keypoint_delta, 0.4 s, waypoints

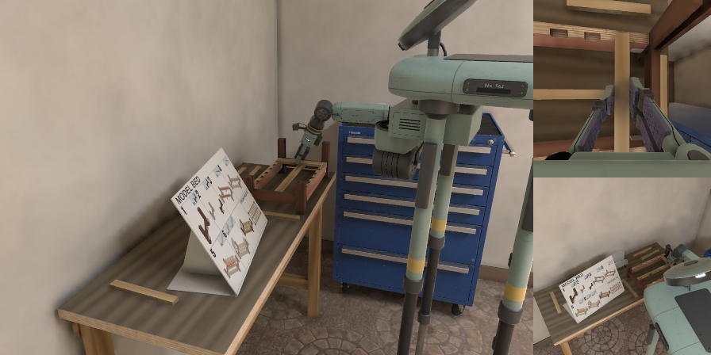R 127 560 1673, -36 89 29, 34 -16 93, 23. Base. Camera 660, -1 36 93, 100 2 0

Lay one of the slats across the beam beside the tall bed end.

R508504520495496489480510449
